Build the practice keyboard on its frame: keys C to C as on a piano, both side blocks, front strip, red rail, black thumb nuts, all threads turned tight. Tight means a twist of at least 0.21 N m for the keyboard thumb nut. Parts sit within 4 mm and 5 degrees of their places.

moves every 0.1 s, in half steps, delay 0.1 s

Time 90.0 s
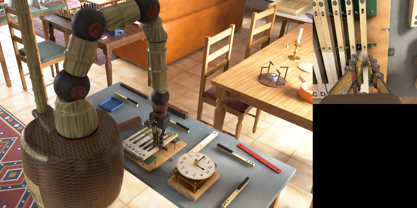C533 R508760557500600499574500433011e491588545

Re518506509
R497500498
hold
hold
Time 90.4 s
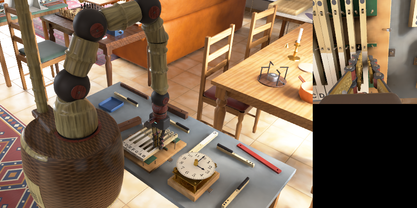C533 R508761557500600499574500433011e492589546

R498498499502500501510
R498498499502500501504
hold
hold
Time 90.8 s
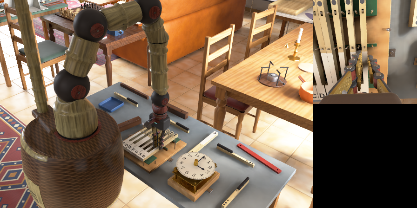C533 R508761557500600500574500433012e493589546

hold
hold
hold
hold
